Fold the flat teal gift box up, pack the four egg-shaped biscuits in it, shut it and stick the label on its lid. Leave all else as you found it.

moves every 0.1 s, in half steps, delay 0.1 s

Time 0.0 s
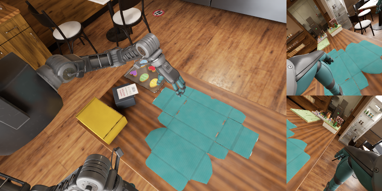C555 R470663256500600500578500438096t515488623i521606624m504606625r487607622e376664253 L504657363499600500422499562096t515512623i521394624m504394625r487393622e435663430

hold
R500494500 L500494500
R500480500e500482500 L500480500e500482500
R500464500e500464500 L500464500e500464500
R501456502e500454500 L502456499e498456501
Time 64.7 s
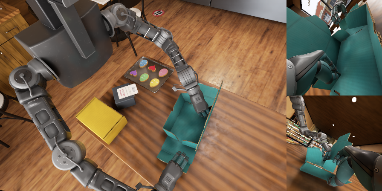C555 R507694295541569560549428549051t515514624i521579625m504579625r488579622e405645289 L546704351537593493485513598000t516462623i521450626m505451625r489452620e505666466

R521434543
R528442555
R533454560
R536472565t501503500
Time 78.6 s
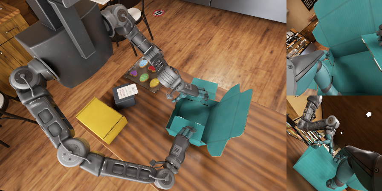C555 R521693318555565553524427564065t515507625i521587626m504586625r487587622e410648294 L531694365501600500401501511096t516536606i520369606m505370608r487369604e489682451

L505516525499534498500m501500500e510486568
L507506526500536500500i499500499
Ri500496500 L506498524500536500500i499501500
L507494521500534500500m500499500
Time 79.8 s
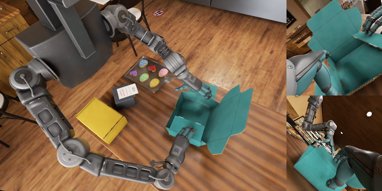C555 R520693318555565553524427564064t515507625i521585625m504586625r487587622e410648294 L534689371502600499412502547096t516536606i521370607m504369608r487369604e494676466

hold
Ri501498500
hold
L499500498
Ri500498501
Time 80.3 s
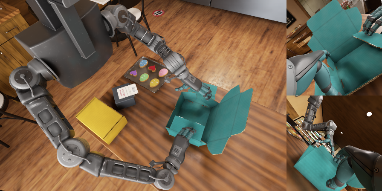C555 R520693317555565553525427564064t515507625i521586625m504586625r487587622e410648294 L534689371502600499412502547096t516536606i521370607m504369608r487369604e494676466

hold
L500500500
hold
L501500502498498496500
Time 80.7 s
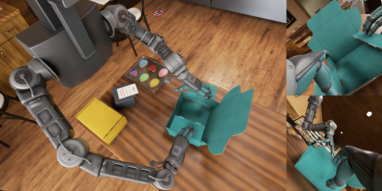C555 R520693317555565553525427564065t515507625i521587626m504586625r487587622e410648294 L534689371502600499412502547096t516536606i521370607m504369608r487369604e494676466

R500506500i500497500 L503500501494492489500
R500508500 L505502502490488482500
R498508501i500497499 L507502501491486480500
Ri500495499 L507506501493488483500
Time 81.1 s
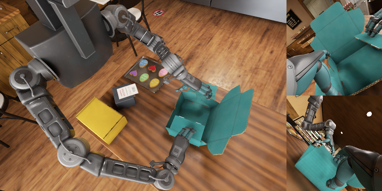C555 R520694317555565553524427564066t515507625i521589626m504586625r487587622e410649294 L536689371511599495410512541096t516536606i521370607m504369608r487369604e492677468

R500504500 L506512499495494491500
Ri501494500 L502516499498498496500
Ri501493501 L496516502498500496500
L498510501
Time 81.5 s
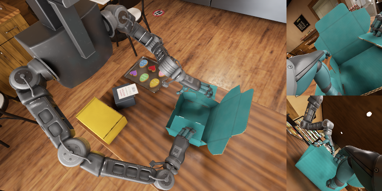C555 R520694317555565553524427564066t515507625i521589625m504586625r487587622e411649295 L537692371517598493409518537096t516536606i521370607m504369608r487369604e490678469

L505506497501500502500
Ri500492500 L511504492502498504500
L512502489502496504500
Ri500492500 L509504491502494504500
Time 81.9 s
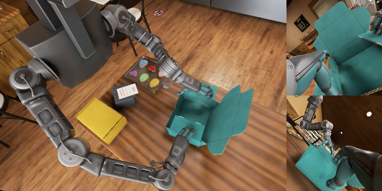C555 R520694317555565553524427564065t515507625i521588625m504586625r487587622e411649295 L538693370516598493409518537096t515537606i521370607m504369608r487369604e490678467

Ri500492500 L504504491502492504500
Ri500491500 L501504493502490504500
L499502494t501499501
hold
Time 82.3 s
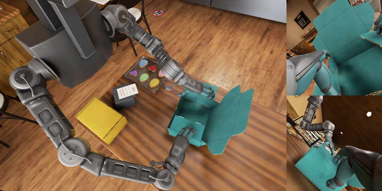C555 R520694317555565553524427564065t515507625i521588625m504586625r487587622e411649295 L539693368514599496406514532096t514537605i521370607m504369608r487369604e491679463

hold
Ri501491500 Lt501499502
L500502500
Ri501490500 L499506503499502503500t502499501
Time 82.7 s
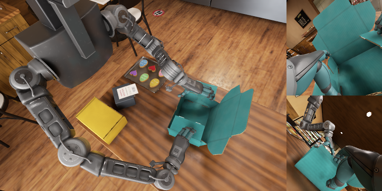C555 R520694317555565553524427564065t515507625i521587625m504586625r487587622e411649295 L539693368514599496406515532096t514536607i521370607m504369608r487369604e491679463

Ri500490500 L499510503500502504500
L498510501501498506500
L497506495502492504500
L495506491502486504500
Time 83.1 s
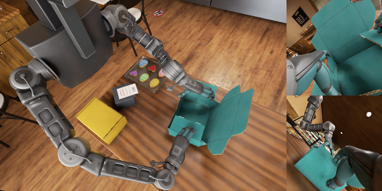C555 R521694318555565553524427564065t515507625i521587625m504586625r487587622e411649295 L539694368510599497405510530096t515536606i521370607m504369608r487369604e490679462

L492506489501482502500
L488506486499476503500
Ri500490500 L485506485500472504500m500502501
L484506484500470504500m500504502e495506453
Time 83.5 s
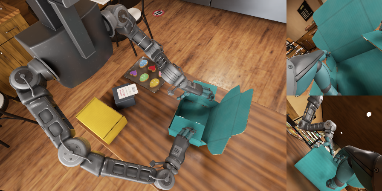C555 R521694318555565553524427564065t515507625i521587625m504586625r487587622e411649295 L537695366508600498402509515096t515536606i521370607m504365606r487369604e489682454

L483508486502472504500m500506503
L484510488501472506500m500507504
L484512491500474509500m499509505
L483512489500476509500m500509506
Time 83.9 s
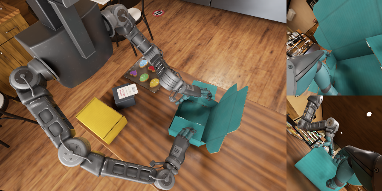C555 R521694317555565553524427564063t515507625i521583625m504586625r487587622e411649295 L534695363506600500400506496096t515536606i521370607m504366605r487369604e487682445

Ri500495500 L486512492500482509500t500499500m500509506
Ri499496500 Lm501509506
Ri499497500 L497512499501496506500m501509506
Ri500498500
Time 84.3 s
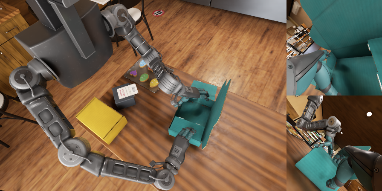C555 R520694317555565553524427564063t515507625i520583625m504586625r487587622e411649295 L533695362505600500401505487096t514536606i521370607m503370608r487369604e486683441

Ri500499500 L497510499
Lt502499501
R499500503i500499500 Lm502504503
R504496507498498501500
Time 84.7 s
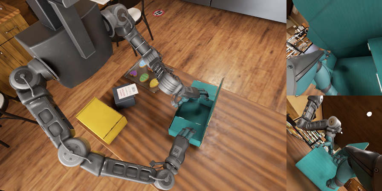C555 R520694318555565553525427564064t515507625i520585625m504586625r487587622e410649295 L533695362504600501401505487096t515536606i521370607m503372609r487369604e486683441

R508494510498496501500i501499500 Lt502499501m502503502
R509494513500494500500
R509498513500494500500i501500500 Lt502500502m502502502
R508500511i500501500
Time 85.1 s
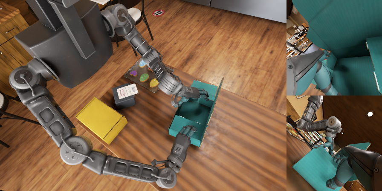C555 R522693320553565554522427565063t515507625i521584625m504586625r487587622e414648297 L533696362504600501401504487096t515536606i521370607m504372609r487369604e486683441

R506502506500498500500 Lm502501502
R502502504i500501501 Lt500499501
Ri500501501 Lt501500500
Ri500501500 Lt501500499m502502501
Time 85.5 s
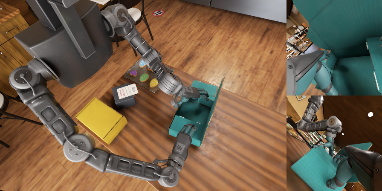C555 R523693321552565555522427565064t515507625i521586626m504586625r487587622e415648298 L533696362504600501401504486096t515536608i521370607m504370609r487369604e486683441

hold
Lt500500499
R500500500496500500500t500504500i500502500m500495500r500496500 Lt501500499
R502498504484504500500
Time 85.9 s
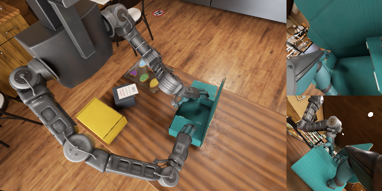C555 R523693321552566554522428566064t515507625i521587625m504585625r487586622e415647298 L533696362504600501401504486096t515537606i521370607m505369607r487369604e486683441

R503498505477506499500t500504500m500495500r500495500
R501498506475506500500t500504500m500501500r500495500 Lm501504503
R503500505475506500500t500504500i500501500r500495500 Lt502499501
R504500507477508499500t500504500r500495500
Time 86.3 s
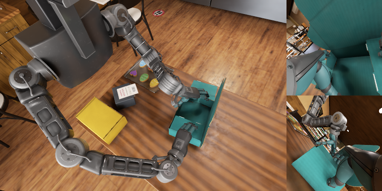C555 R524693321555573540524440576059t515513625i521589626m504583625r488580622e410644292 L533696362504600501401504487096t515537605i521370607m505369607r487369604e486683441

R503502505478508501500t500504500r500495500
R504504503479508500500t500502500i500499500m500499500r500504500 Lm500505503
R505510502478508498500t500506499i500496500m500498500
R504518503473510497500t500506499i500495500m500497500r500504500 Lt501499501
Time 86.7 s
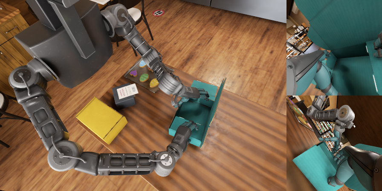C555 R525694321557578525529453583056t515516624i521590625m504583625r488580622e407640288 L533696362504600501401504487096t515537605i521370607m504369607r487369604e486683441

R503520501468512492500t500506499i500495500m500497500 Lm500505504
R503520501467512490500i500494500m500497500r500498500
R502518499470512487500t501504500i500494500m500497500r500497500 Lt501498501
R501516497472512481500t501504500m500497500r500497500
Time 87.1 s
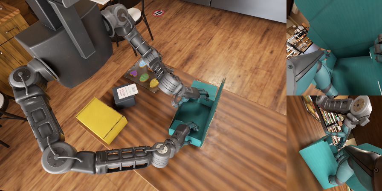C555 R525697320564577502533470589047t515520624i521586625m504579625r488580622e405637285 L533696362504600501401504487096t515537606i521370607m504369608r487369604e486683441

R498514496476510477500t500504500i500495500m500497500r500497500
R496512497478506473500t500504500r500497500 Lt500499501
R496510497482504476500t500504500i500496500m500498500 Lm501506503
R497510495490502485500t500505499i500495500m500497499r500497499 Lt500500501
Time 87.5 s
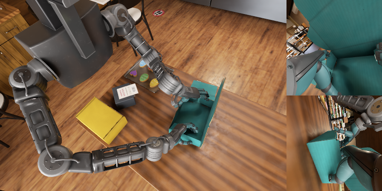C555 R525699319576563487534478592040t515524624i521583625m504576625r488576622e399642285 L533696362504600501401504487096t515536606i521370607m504369608r487369604e486683441

R497512495496500493500t500506499i500494500m500497500
R499512494t501506499i500494500m500497500r500497500
R500510496t501507499i500494500m500497500
Rt501507498i500492499m500496499r500497500 Lm500504503
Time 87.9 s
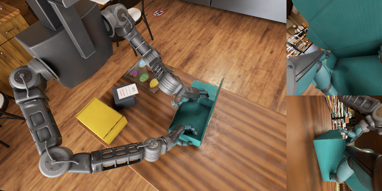C555 R525701318578561486533479592032t515529623i520579625m504572625r488573622e398645285 L533696362504600501401504487096t515536606i521370607m504371608r487369604e486683441

Rt501508498i500492499m500496499
R499504498t502509498i500492499m500496499r500498500 Lt500500499
Rt502510498i500492499
Rt502512497i500492499m500496500r500498500 Lm501504503
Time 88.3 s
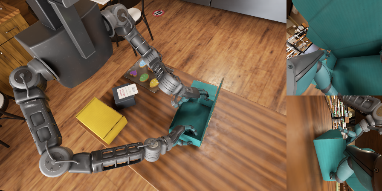C555 R525701318578561486533479592026t515531623i521575625m504569624r488570622e398645285 L533696362504600501401504487096t515537605i521370607m504370608r487369604e486683441

Rt502513497i500492499m500496500 Lt500499501
Rt502514496i500492499m500495499r500498500 Lm501503503
R497508499t502516496i500491499m500495499r500498500
R497512499t502517495m500494499r500497500
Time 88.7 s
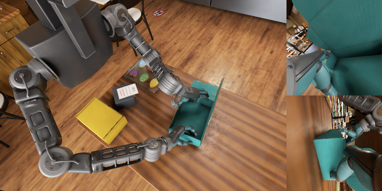C555 R525701318578561485534479592021t515533623i521572625m504567625r488568622e398645285 L533696362504600501401504486096t515537606i521370607m503370608r487369604e486683441

R497512499t503518494i500490498
Rt503519493i500489497m500493498r500498500
R499512498499498498500t504520492 Lm502503502
Rt504521492
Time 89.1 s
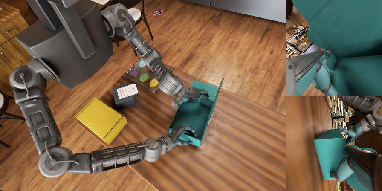C555 R525701318577562485535479591019t514534623i521570625m504566625r488566622e398644285 L533696362504600501401504486096t515537606i521370607m503370609r487369604e486683441

R497518499t504522491i499489497m500493497
R496526502499498498500t505522491i499488497m500492497
R499530507494506501500t504523491i500487497
R502534512487512505500t504524490 Lm502503502
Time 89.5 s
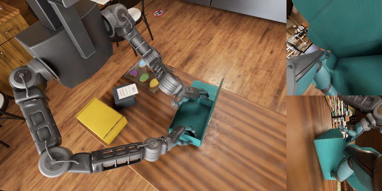C555 R525702317575563482538481590016t513536622i521568624m504565624r488565622e400641284 L533696362504600501401504486096t515537606i521370607m504370608r487369604e486683441

R503536519485512506500t505524490i500488497 Lt501500500
R504538520486510503500t506523490i499491497
R504540520490506499500t507524489i499491497m501493498r500498500
R502540524494502497500t508525489r500497500 Lm502502502
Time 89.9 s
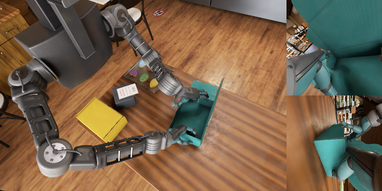C555 R526703316569566469548490587004t510540620i520559622m504561623r488565622e409626284 L533696361504600500401504486096t515537605i521370607m504370608r487369604e486683441

R496542523t508525488i500492497m500493498r500497500 Lm502502502
R488544520t509526488i500491497m500492498r500495498
R485544518t510527487i500490497m500491497r500494498
Rt510527486
